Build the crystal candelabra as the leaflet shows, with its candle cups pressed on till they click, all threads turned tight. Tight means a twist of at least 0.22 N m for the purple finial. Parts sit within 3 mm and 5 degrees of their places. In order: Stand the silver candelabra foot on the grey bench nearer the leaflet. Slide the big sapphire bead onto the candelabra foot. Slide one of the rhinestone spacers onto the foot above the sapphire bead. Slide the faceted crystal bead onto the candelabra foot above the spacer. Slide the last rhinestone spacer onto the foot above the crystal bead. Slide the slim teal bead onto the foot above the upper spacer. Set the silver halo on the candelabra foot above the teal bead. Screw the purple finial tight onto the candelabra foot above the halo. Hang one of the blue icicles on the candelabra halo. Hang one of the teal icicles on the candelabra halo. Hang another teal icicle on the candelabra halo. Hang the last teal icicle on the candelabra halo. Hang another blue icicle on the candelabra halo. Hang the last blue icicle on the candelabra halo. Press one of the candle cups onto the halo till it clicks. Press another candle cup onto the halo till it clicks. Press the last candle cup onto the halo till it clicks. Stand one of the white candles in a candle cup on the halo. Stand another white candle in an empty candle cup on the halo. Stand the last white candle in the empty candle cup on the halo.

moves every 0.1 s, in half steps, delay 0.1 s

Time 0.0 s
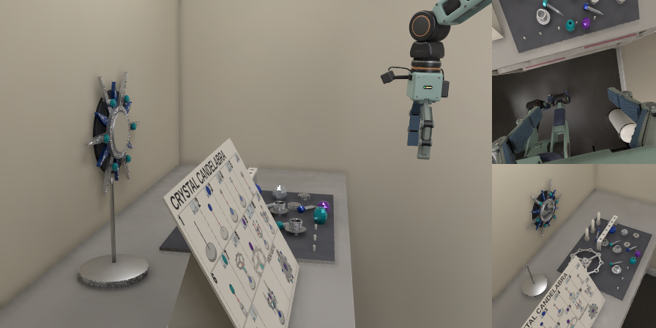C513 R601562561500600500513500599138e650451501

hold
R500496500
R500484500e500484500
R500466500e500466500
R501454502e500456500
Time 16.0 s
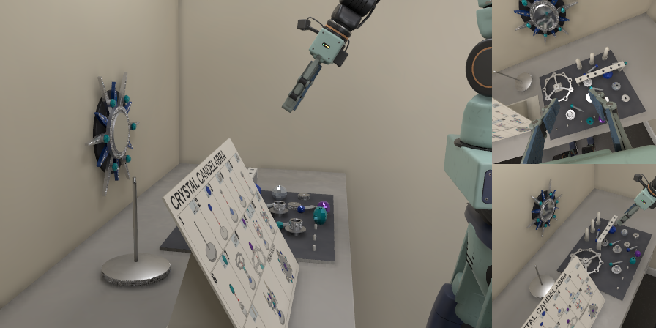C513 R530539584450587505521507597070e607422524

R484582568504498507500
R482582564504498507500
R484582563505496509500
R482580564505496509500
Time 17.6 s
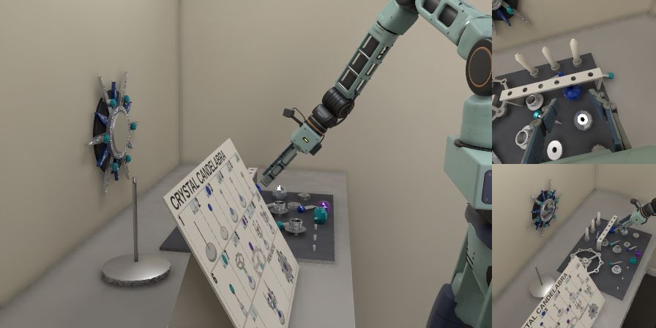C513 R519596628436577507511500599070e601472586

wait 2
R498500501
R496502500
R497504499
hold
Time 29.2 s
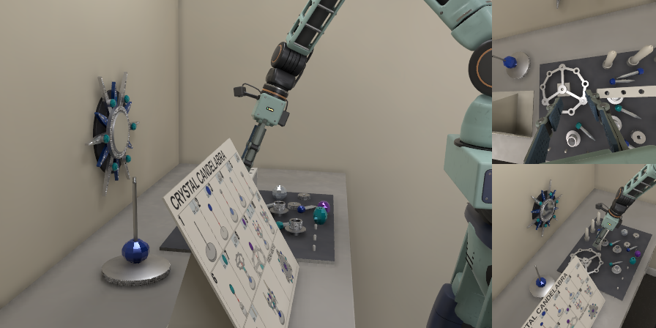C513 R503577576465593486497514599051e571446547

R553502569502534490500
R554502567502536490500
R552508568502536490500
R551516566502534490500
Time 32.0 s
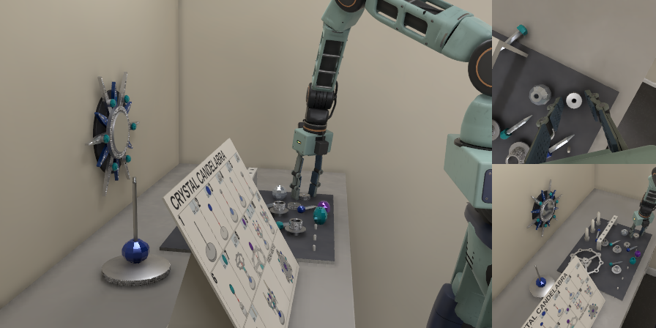C513 R545606631492599515584499554052e561472563

R500500500
hold
hold
hold
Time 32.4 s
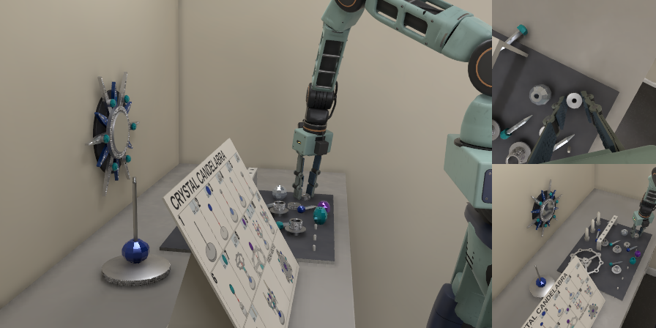C513 R545606631492599515584499554033e561472563

hold
R500500500500500500494
R500492500
R500480500
R500464500
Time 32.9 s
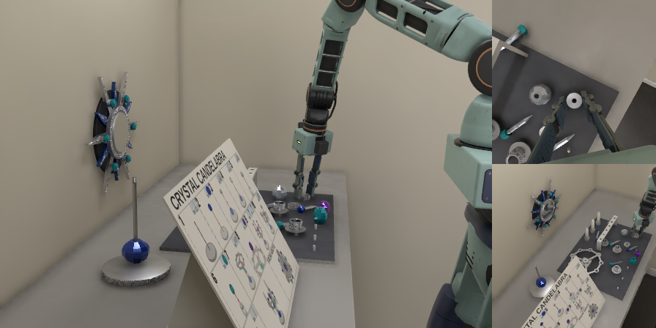C513 R545606631492599515584499554033e561471563

R500454500
R499458498
R500468500
R500486500
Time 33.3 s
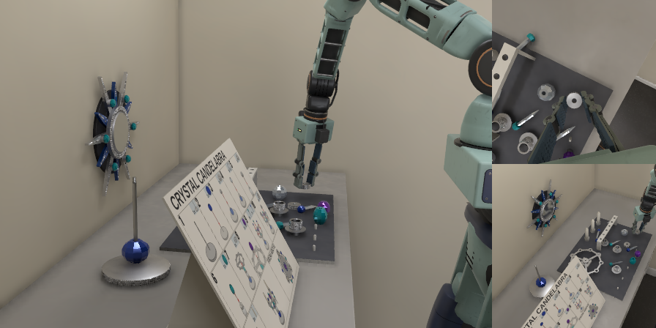C513 R545597631491599515584499554033e562465560

R500496500
hold
hold
hold
R493488490500498500500
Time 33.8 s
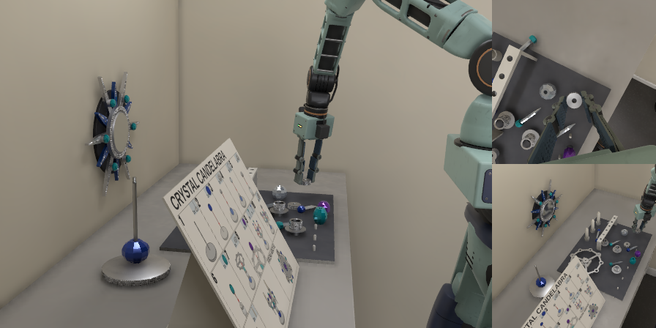C513 R545595631492599515584499554033e563464559

R484474479500496500500e494482476
R471454463500492500500e494466458
R461436448500488500500e496454446
R456428442500486500500e498450437
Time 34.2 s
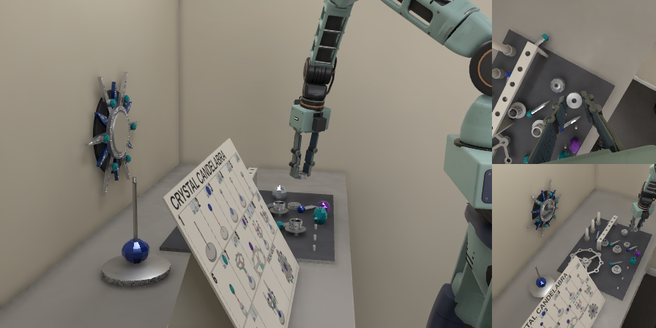C513 R540588625490598515581499558033e562460554

R454424439500486500500e504450435
R453424437497484499500e508452434
R453424437497484499500
R450424436500484500500
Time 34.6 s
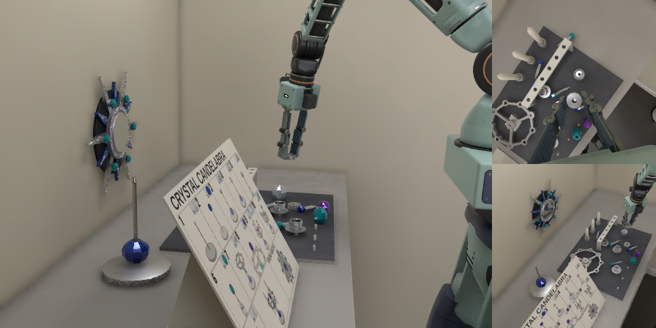C513 R530571612489598513574499567033e563448540

R452422435500484500500
R451426433499484498500
R449434434500484500500
R446456429498482501500
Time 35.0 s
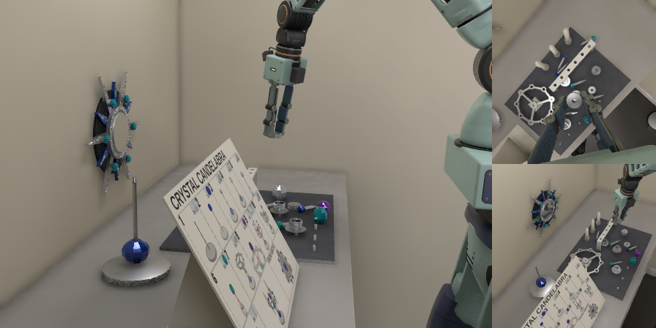C513 R519554597487598512565499576033e567440526

R442472420498480501500
R435488417500478500500
R433498413500478500500
R432500411498478501500e485506463
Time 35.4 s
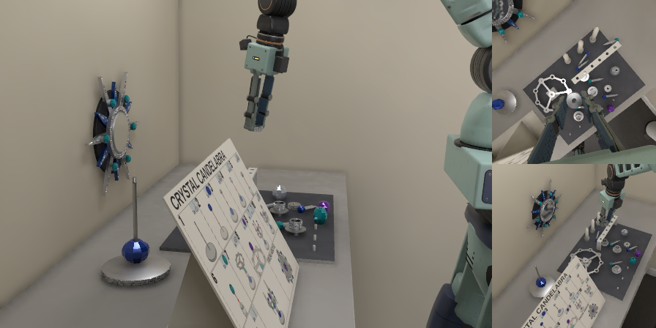C513 R506549580485598510553499585033e569436518

R432500411498478501500e483508464
R431500410500478500500
R432500411500478500500
R435500412498480501500
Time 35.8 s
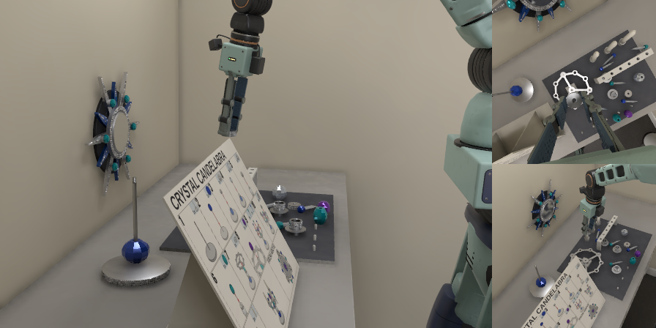C513 R491549560484598507538499593033e565438510

R434502410499480503500
R435506412501480502500
R434510410500482500500
R433512413498482501500
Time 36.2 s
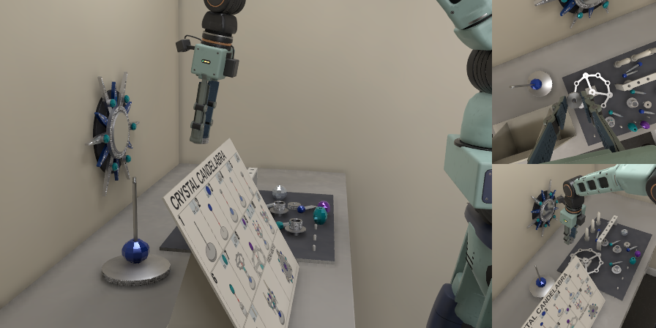C513 R476550540483598505523499597033e561442504

R435516412498482501500
R437516416499484503500
R436516414499484503500
R438516417501484502500
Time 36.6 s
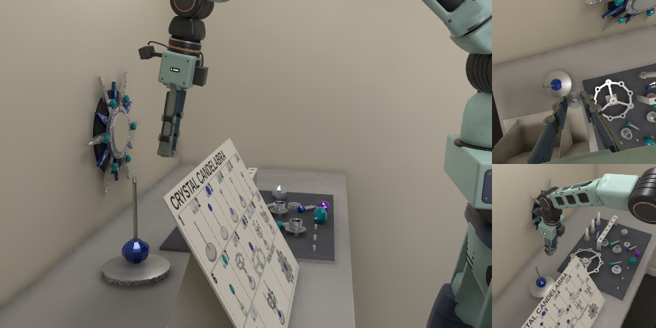C513 R462553521483598502510500599033e553450498

R441516423500486500500
R456512442498490501500
R471508463499494503500e484526483
R489502483
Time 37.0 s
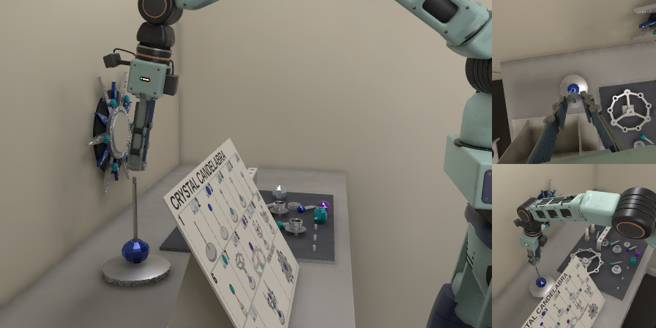C513 R450556506483598501501499600033e546460494

R496498493
hold
hold
hold
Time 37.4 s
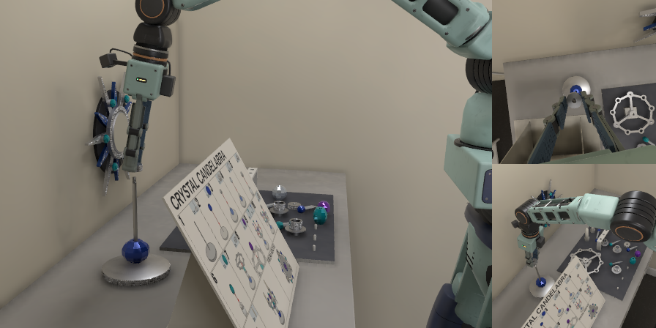C513 R449556505482598501501499600033e545461492

hold
R501504502
R501508502499500498500
R503512501501500497500
R502516499
